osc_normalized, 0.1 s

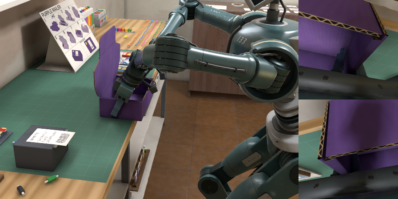R 523 -107 24, 52 -1 -85, 1 100 0, 9. L 526 116 27, 41 2 -91, -2 100 2, 17. Base. Camera 233 1296 615, 13 -90 -41, -99 -16 3

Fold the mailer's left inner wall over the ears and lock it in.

[0.000, 0.000, 0.000, 0.000, 0.000, 0.000, 0.89, 0.001, 0.005, 0.003, 0.000, 0.000, 0.000, 0.75, 0.000, 0.000, 0.000]
